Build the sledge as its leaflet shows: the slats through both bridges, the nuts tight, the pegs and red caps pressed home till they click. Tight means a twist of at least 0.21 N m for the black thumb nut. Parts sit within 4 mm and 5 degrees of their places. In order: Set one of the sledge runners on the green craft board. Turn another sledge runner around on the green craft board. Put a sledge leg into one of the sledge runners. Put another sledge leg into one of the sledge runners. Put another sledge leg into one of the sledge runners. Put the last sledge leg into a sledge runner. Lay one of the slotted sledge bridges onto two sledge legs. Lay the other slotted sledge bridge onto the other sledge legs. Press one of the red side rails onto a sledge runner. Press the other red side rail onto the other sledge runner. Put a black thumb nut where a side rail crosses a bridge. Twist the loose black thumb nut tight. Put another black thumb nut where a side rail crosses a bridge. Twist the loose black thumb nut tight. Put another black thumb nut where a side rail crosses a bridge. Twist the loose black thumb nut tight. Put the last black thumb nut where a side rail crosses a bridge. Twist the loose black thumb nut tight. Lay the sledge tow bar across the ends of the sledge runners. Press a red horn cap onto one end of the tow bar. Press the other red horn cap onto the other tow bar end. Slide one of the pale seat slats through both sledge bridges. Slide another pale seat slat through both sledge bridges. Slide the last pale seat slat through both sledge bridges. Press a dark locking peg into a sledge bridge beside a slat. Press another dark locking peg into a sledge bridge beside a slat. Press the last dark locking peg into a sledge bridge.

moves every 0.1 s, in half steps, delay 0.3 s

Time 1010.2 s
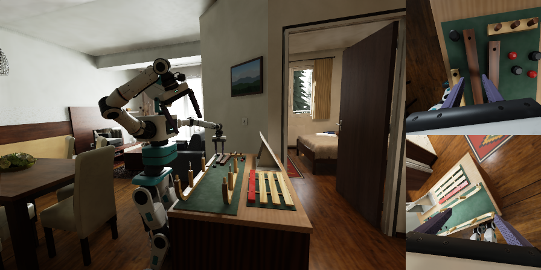C508 R483516460533591525426542447128e398493458 L536610687500600499597500474052e467529715

hold
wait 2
L504512499
L508524501
L506536500
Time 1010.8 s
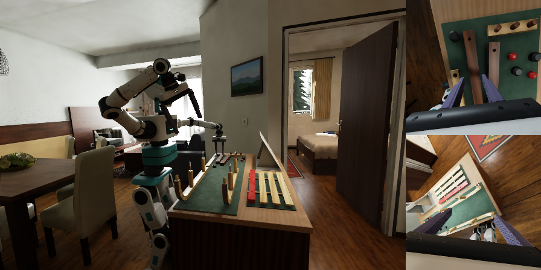C508 R483516460533591525426542447128e398493458 L536610688500600500597500474052e467529715

L504542499
L503538499e512502495
L500530500e509496497
L500514500500500500500e505498497
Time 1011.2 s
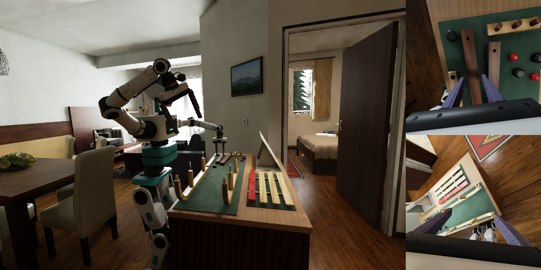C508 R483517460533591525426542447128e398493458 L537616688500600500597500474052e469530714

L500504500
hold
L500500500500502500460
L500500500500502500460
